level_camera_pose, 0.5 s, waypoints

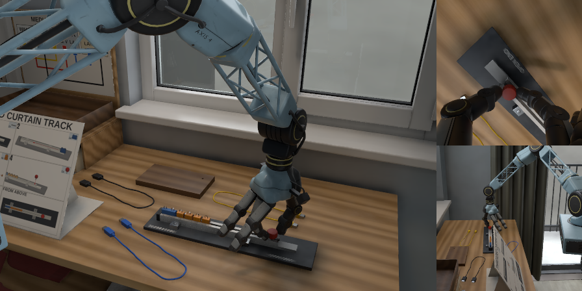R 142 607 834, 0 100 0, -89 0 -46, 22, tips 0 -24 176, 30 124 157, 0 22 179, -30 123 158. Camera 666, 1 42 91, 100 -1 0
R536652458500600500411500454022t500500500i500500500m500500500r500500500

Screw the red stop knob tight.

R535652458500600500404500526005t500513495i500489509m500478490r500490508
